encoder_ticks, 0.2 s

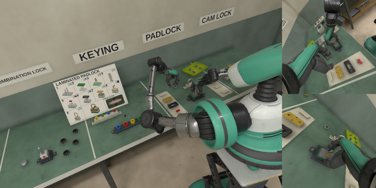R joints 87 27 -86 106 45 -76 71, 515 25 898, 0 2 -100, 98 20 1, 33, tips 14 23 124, 24 71 125, 6 71 125, -10 43 56, -22 42 51. L joints 62 42 -26 94 89 -99 -40, 512 198 1020, 1 0 -100, -20 98 -1, 19, tips 15 -30 124, 24 -64 126, 6 -64 125, -10 -40 66, -22 -39 59. Torso joints 228. Camera -357 510 1701, 78 -9 -62, -22 -97 -13
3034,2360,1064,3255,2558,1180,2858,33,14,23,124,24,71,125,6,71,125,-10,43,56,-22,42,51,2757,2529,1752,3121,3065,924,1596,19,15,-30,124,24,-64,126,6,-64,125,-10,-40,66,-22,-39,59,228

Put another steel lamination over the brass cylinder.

3034,2360,1065,3256,2559,1180,2858,34,14,23,124,24,71,125,6,72,125,-10,43,55,-22,42,51,2757,2529,1752,3121,3065,924,1596,19,15,-31,124,24,-64,126,6,-64,125,-10,-40,66,-21,-39,59,228
